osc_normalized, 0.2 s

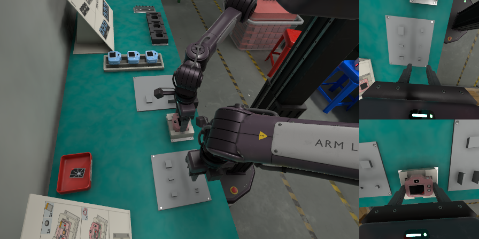R 314 103 56, 0 0 -100, 16 -99 0, 72. L 274 339 115, 0 0 -100, -99 -16 0, 38. Base. Camera 411 545 657, -12 -59 -80, -99 5 11

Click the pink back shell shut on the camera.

[0.000, 0.000, 0.000, 0.000, 0.000, 0.000, -0.56, 0.000, 0.000, 0.000, 0.000, 0.000, 0.000, 0.31, 0.000, 0.000, 0.000]
